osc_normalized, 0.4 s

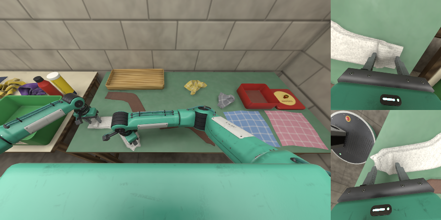R 359 193 41, 0 0 -100, 76 65 0, 56. L 490 473 17, -1 0 -100, -10 99 0, 56. Base. Head 0 54. Camera 127 4 662, 58 0 -81, 0 -100 0

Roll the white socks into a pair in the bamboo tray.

[0.021, -0.059, 0.201, -0.015, -0.013, 0.014, -0.01, 0.000, 0.000, 0.000, 0.000, 0.000, 0.000, -0.01, 0.000, 0.000, 0.000, 0.000, 0.000]
